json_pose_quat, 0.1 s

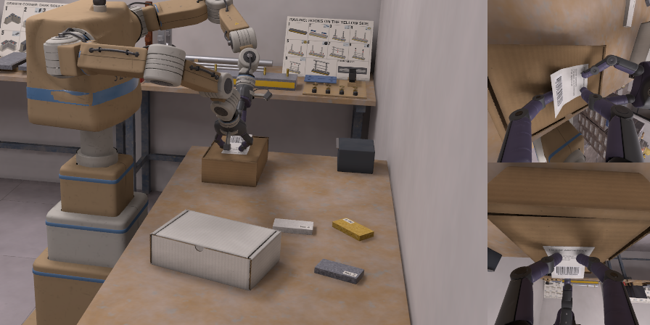R 431 2 89, 1 65 -76, -100 0 -2, 22, tips 0 -19 145, 0 20 146. L 431 71 115, 0 -58 -82, 0 -82 58, 40, tips 0 28 146, 0 -28 147. Base. Camera 785 -2033 786, -15 93 -34, 98 17 3
{"right": {"position": [0.431, 0.002, 0.089], "rotation": [0.249, -0.665, 0.662, 0.238], "gripper": 0.022, "thumb": [0.000, -0.019, 0.145], "index": [0.000, 0.020, 0.146]}, "left": {"position": [0.431, 0.071, 0.115], "rotation": [0.302, 0.953, 0.000, -0.001], "gripper": 0.040, "thumb": [0.000, 0.028, 0.146], "index": [0.000, -0.028, 0.147]}, "base": [0.000, 0.000, 0.000]}

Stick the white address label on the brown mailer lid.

{"right": {"position": [0.430, 0.001, 0.083], "rotation": [0.242, -0.664, 0.665, 0.240], "gripper": 0.027, "thumb": [0.000, -0.024, 0.147]}, "left": {"index": [0.000, -0.027, 0.146]}}
